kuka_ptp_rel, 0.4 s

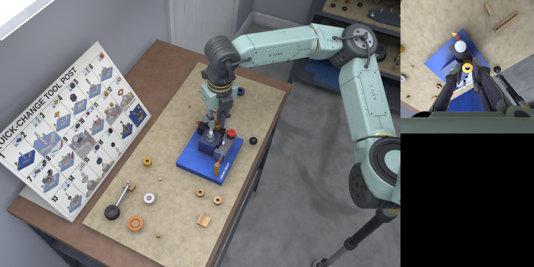R joints 61 112 -77 107 -65 95 84, 672 -24 125, -1 0 -100, -57 -82 0, 21. Torso joints 584. Base. Camera 421 551 906, 28 -53 -80, -87 -48 1

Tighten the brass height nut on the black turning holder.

PTP_REL {A1 0.18, A2 0.28, A3 -0.17, A4 0.09, A5 0.19, A6 -0.53, A7 45.03}
GRIP(11.5)
